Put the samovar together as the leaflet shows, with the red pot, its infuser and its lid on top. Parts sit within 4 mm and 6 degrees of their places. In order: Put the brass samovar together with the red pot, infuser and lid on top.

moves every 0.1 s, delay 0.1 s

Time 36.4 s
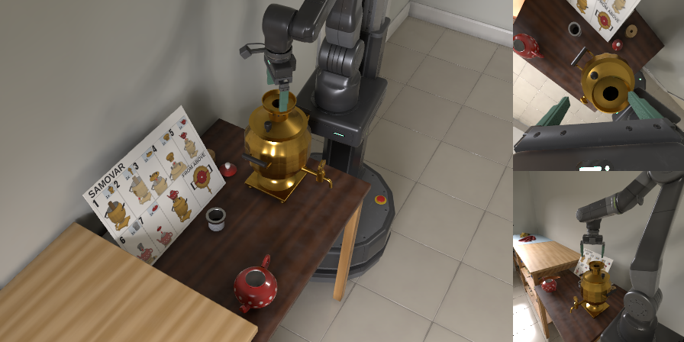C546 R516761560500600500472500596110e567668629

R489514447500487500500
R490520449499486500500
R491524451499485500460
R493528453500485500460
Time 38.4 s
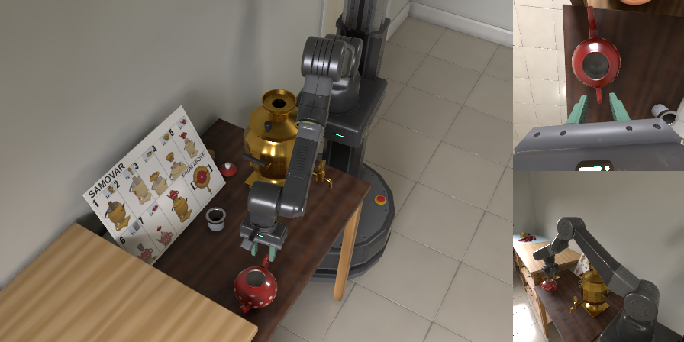C546 R507828480500600500408500539041e544718548

R500501500500500500500
hold
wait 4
R500498502
hold
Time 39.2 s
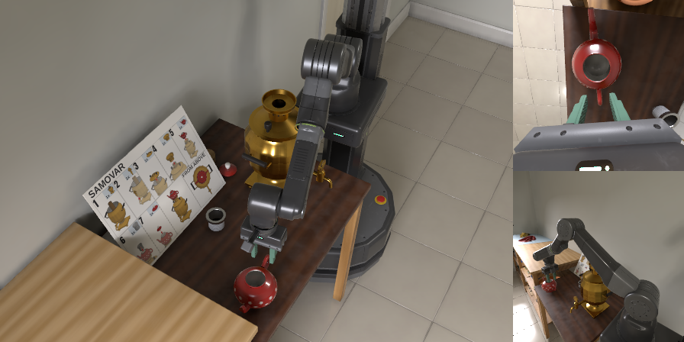C546 R507828480500600500408500539041e544718548

hold
hold
R502507505
R504516509
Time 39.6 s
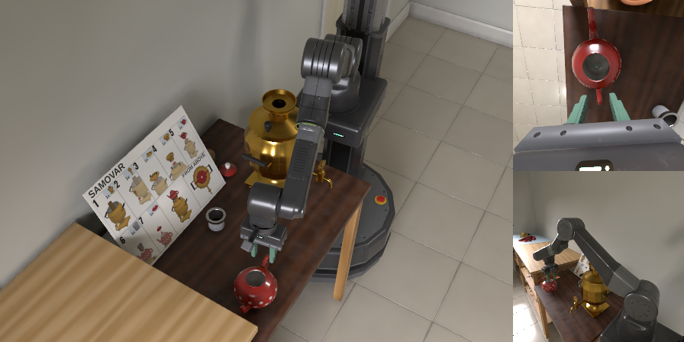C546 R507829481500600500408500539041e544718548

R505526512
R505532513
R504533511
R503530507
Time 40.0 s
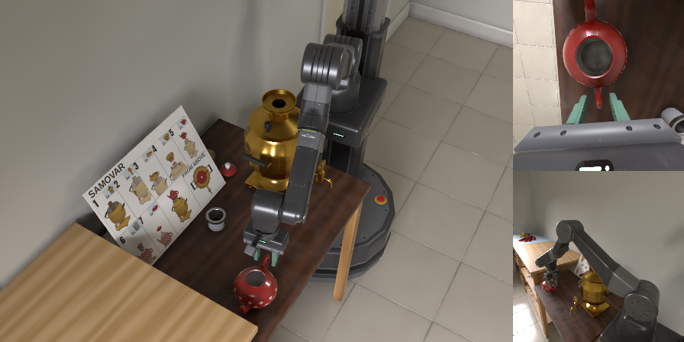C546 R509844486500600500408500539041e544722546

R501525503
R500519501
R500511501
hold
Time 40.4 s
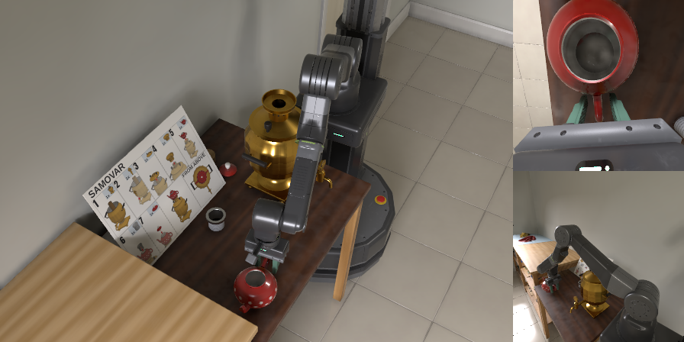C546 R509851486500600500408500539041e543727543

hold
R500499501500500500460
hold
hold
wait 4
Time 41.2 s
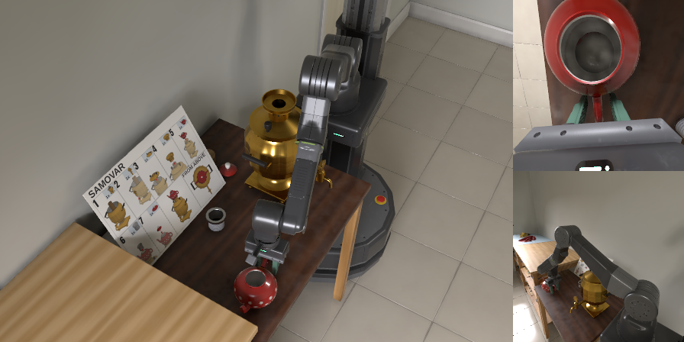C546 R509851486500600500408500539026e543727543

hold
hold
hold
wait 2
R500489501
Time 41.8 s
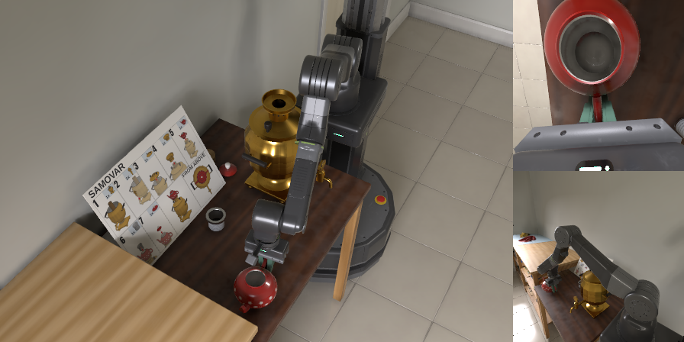C546 R509851486500600501408500539011e543727543

R501477503
R503462511
R505453522
R505450529499501500500
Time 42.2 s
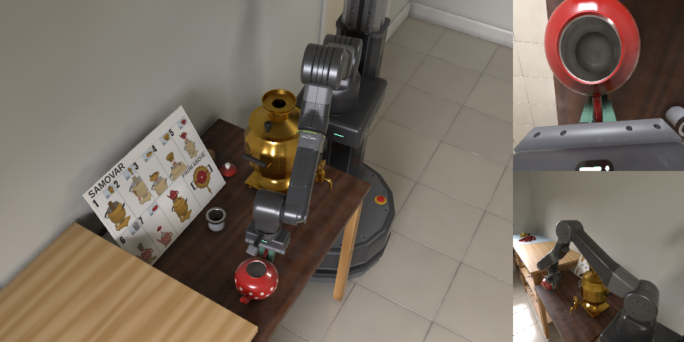C546 R511838491500600501408500539011e545715549

R506452532499502500500
R506453534499502500500
R506453536499502501500
R505454537500502501500
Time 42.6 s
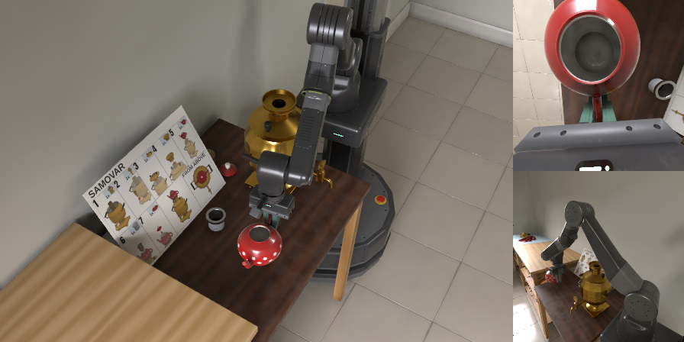C546 R513818505500600500409500542011e548697565

R506455537500502500500
R505456537500503500500
R505456537499503500500
R505456538499502500500
